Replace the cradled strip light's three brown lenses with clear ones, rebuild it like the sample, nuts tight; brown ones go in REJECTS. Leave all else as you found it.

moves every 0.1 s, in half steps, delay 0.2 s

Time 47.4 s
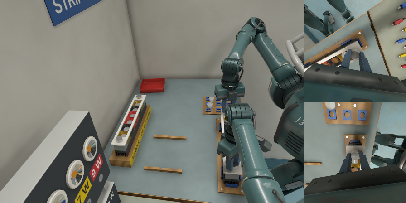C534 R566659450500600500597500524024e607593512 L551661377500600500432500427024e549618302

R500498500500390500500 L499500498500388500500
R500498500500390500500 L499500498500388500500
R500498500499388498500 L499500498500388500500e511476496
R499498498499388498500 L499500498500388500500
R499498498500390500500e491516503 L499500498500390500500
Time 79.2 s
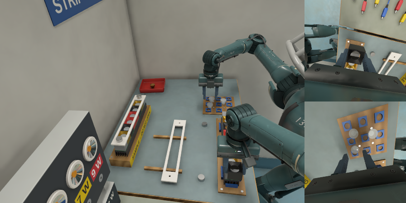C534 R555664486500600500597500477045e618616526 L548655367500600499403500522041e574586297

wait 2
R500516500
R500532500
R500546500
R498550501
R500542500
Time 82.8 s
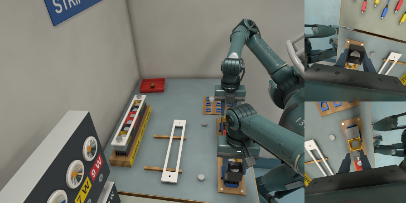C534 R562652433500600501597500477029e595590502 L548655367500600499403500522041e574586297

R476500392e485448381
R477502396e488462384
R479504408e490476398
R482504424e496484413
R488510453e496494444
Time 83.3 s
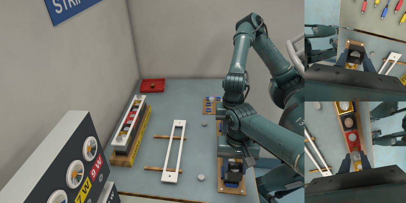C534 R556652402501600501597499477029e587575465 L548655367500600499403500522041e574586297

R493518479
R498514494
hold
R500500500
hold
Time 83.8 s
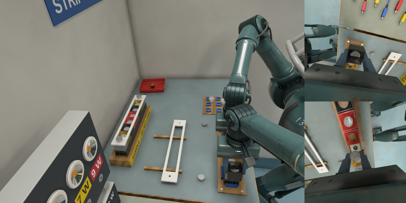C534 R554655396500600500597500477029e586574458 L548655367500600499403500522041e574586297

hold
R500514500
R500530500
R502544499
R502548499
R502538499
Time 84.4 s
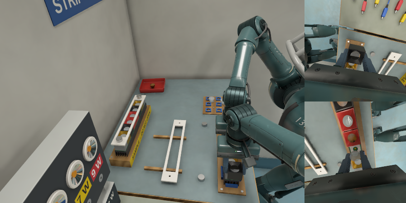C534 R554659396500600500597500477029e585575457 L548655367500600499403500522041e574586296

R500524500e504498486
R500516500e509492482
R500512500e507494485
R500508500
hold
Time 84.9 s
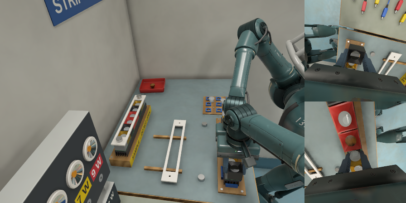C534 R554667396500600500597500477029e584575453 L548655367500600499403500522041e574586297

hold
R500502500500500500515
hold
hold
hold
hold
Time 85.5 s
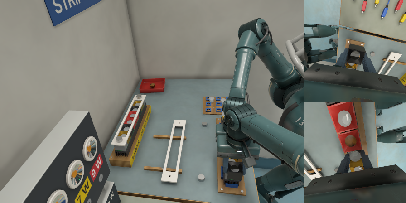C534 R554668396500600500597500477038e585575452 L548655367500600499403500522041e574586297

hold
R500488500496500501500
R499468498489500504500
R502450506479500505500
R506438523467500507500
R509448552461500509487 L501500508
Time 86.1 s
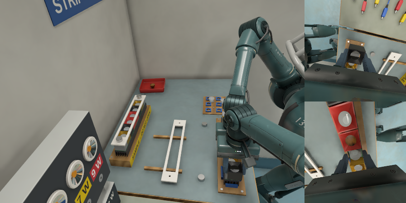C534 R554663396498600494597500477044e587574459 L548655367500600499403500522041e574586296

R516472579461500509500 L504498524
R520492588463500508500 L509498545
R520498582468500507500 L516496571
R516500564476500504500 L519496587
R510500541484500503500 L520496590502500499500
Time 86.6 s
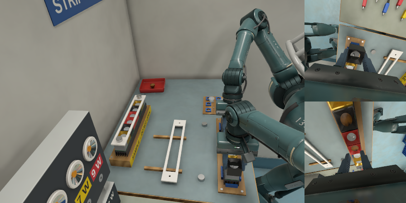C534 R558655413490591461597500477031e602581497 L550655374500600499403500522041e571582305

R505500521492500503500 L517498581
L514502567
L510508547
L506512523
L503512508
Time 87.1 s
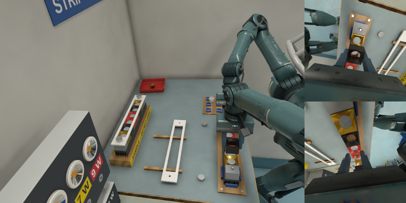C534 R560654421488586451597501478031e607587507 L554655393500600500403500522041e567578321

L500508500
hold
hold
hold
hold
L500510500501500502500
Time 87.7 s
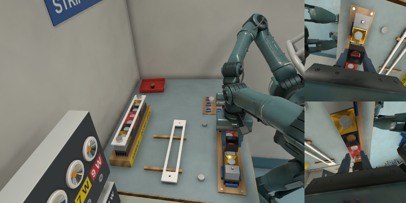C534 R560654421488587452597501478031e607587507 L555657397501600500403500522041e566578325

L500520500
L500530500
L498536501
L500536500
L500534500
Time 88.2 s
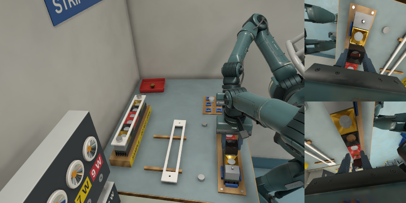C534 R560654421488587452597501478031e607587507 L555663397500600500403500522041e564579326

L500528500
L498522501
L500520500
L499522498
L499528498
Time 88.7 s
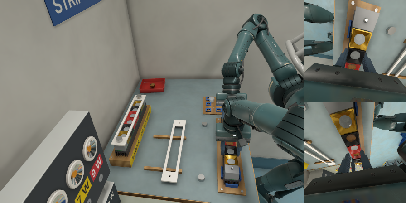C534 R560654421488587452597501478031e607587507 L555669397500600501403500523041e562580328

L499534498
L499534498
hold
R496500501
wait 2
L499524498
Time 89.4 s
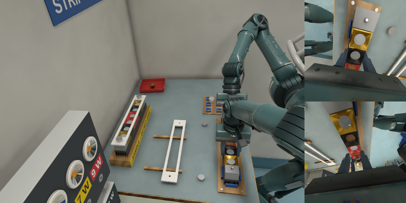C534 R560654421488587452597501478031e607587507 L555670397500600500403500523041e562581328

L500514500
L500504500
L502494499
L502492499
hold
hold
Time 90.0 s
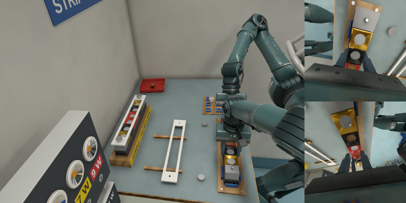C534 R560654421488587452597500478031e607587507 L555669397500600500403500523041e562581328

hold
L498500501
L498502501502500499518
L500502500
hold
hold
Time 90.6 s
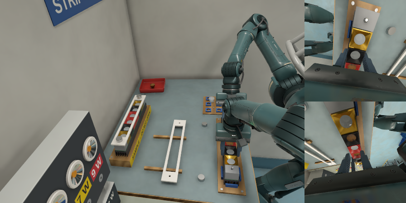C534 R560654421488587452597501478031e607587507 L555669397500600500403500522052e562580328

L501500502
L502500512
R500502500 L506500525
R500512500 L509500539
R502524499499500498500 L510498547
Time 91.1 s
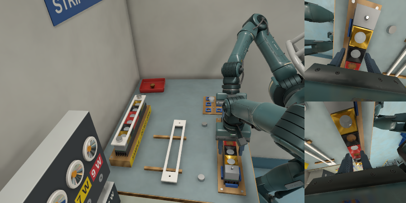C534 R560654421488587452597501478031e607587507 L556669398500600500403500522059e562580329

R502532499 L508500537
R501532502 L506500523
R500526500
R500522500
R500524500 L498502501500500500472
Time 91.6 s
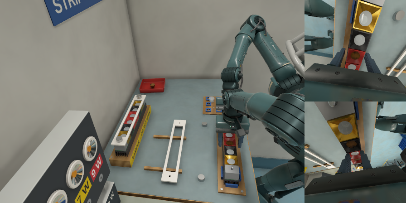C534 R560660421489586451597500477031e605588506 L558669407500600500403500523059e562580339

hold
hold
hold
hold
hold
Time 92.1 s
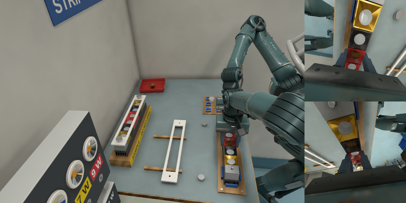C534 R560660421489586450597500478031e605588507 L558669407500600500403499523041e562580339

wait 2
R500524500502500499500 L500494500
L500488500
L500480500
L502474499
hold
L496498501
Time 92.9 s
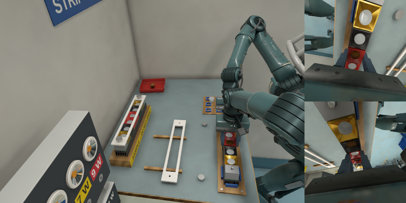C534 R560660421488586450597500478031e605589507 L558666407500600500403500522041e563579338

hold
hold
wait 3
L496502501
hold
hold
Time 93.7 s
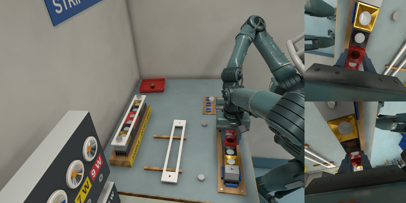C534 R560660421488586450597500478031e605589507 L558666407500600500403500522041e563579338

hold
L497492499
R500520500 L497480499
R500506500 L500464500
R499488498 L499454496
R496470482504500499500 L494458470
